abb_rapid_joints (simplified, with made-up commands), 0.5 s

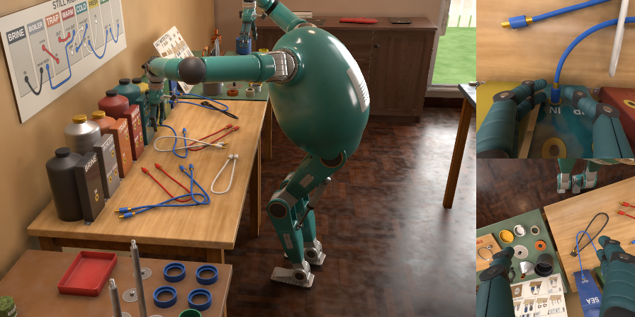R joints 114 72 -40 127 126 -112 2, 327 -176 300, 0 0 -100, 0 100 0, 126, tips 0 -75 146, 12 74 147, -12 74 147. L joints 101 82 -80 99 92 -76 -35, 538 332 71, 8 2 -100, -25 97 0, 27, tips 0 23 146, 12 -21 147, -12 -22 146. Torso joints 398. Base. Camera -459 1879 821, 34 -82 -45, -93 -37 -2
T_ROB_R: MoveAbsJ [114.0,72.4,-39.8,127.4,125.7,-111.9,1.8], v10, fine, tool0;
T_ROB_R: g_MoveTo 126.1;
T_ROB_R: Set_thumb [0.0,-74.9,145.6];
T_ROB_R: Set_index [11.5,73.6,146.7];
T_ROB_R: Set_middle [-11.5,73.6,146.7];
T_ROB_L: MoveAbsJ [100.7,82.0,-79.8,99.2,92.3,-76.4,-34.8], v10, fine, tool0;
T_ROB_L: g_MoveTo 27.0;
T_ROB_L: Set_thumb [0.0,22.5,145.5];
T_ROB_L: Set_index [11.5,-21.3,146.6];
T_ROB_L: Set_middle [-11.5,-21.8,146.3];
Set_torso [398.5];
Set_base [0.0,0.0,0.0];

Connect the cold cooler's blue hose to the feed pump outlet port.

T_ROB_L: MoveAbsJ [103.3,85.6,-76.8,105.2,95.1,-80.8,-43.1], v100, fine, tool0;
T_ROB_L: g_MoveTo 26.6;
T_ROB_L: Set_thumb [0.0,22.0,145.3];
T_ROB_L: Set_index [11.5,-20.7,146.7];
T_ROB_L: Set_middle [-11.5,-21.4,146.2];
